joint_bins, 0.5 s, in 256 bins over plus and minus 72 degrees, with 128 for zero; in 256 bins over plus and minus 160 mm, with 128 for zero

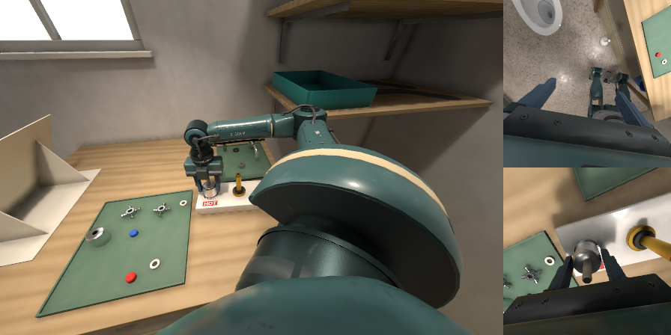R joints 76 74 -82 110 -96 86 93, 408 -368 893, 1 -1 -100, -85 -53 0, 52. L joints -6 124 38 118 -46 96 -136, 307 281 1163, 0 0 -100, 0 -100 0, 110. Torso joints 368. Base. Head -61 38. Camera 72 -75 1309, 39 -69 -61, -87 -49 0

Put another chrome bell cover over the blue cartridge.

132 128 131 129 131 134 128 129 128 128 128 128 128 128 128 255 128 128 128 128 128 128
